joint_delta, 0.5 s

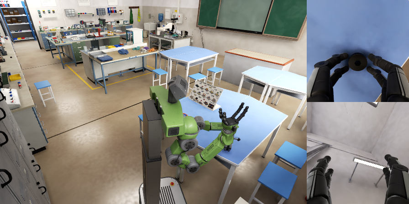R joints 5 -28 70 103 -4 47 -9, 325 -240 693, -9 -9 99, -99 -8 -9, 126, tips 18 -74 147, 18 74 147, -18 74 147, -18 -74 147. L joints -13 34 35 21 145 110 -142, 636 62 18, -1 -1 -100, -50 -87 1, 47, tips 18 32 146, 18 -31 146, -18 -31 146, -18 31 147. Torso joints 640. Base. Camera -294 -953 1233, 17 84 -51, 98 -20 0

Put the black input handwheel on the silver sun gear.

Rt500500500i500500500m500500500r500500500 L500498498502502496502494t500495500i500505500m500505500r500494500 B500500500
